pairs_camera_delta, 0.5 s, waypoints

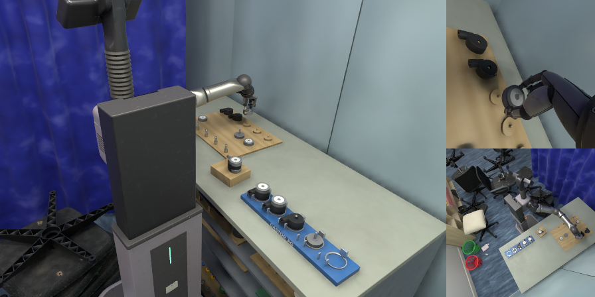R 125 -191 1638, -4 86 51, 51 -42 75, 29, tips 13 10 104, 13 67 105, 5 38 53, -8 36 46. Base. Camera 763, 4 -86 -51

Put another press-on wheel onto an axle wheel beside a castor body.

position x=+142 y=+91 z=-142 rotation rx=-1.0 ry=+17.0 rz=+9.9 grip=-15 thumb thumb_x=+1 thumb_y=+19 thumb_z=-3 index index_x=+1 index_y=-18 index_z=-4 middle middle_x=+0 middle_y=+0 middle_z=+0 ring ring_x=+0 ring_y=+0 ring_z=+0 | base forward=+0 left=+0 turn_left=+0.0
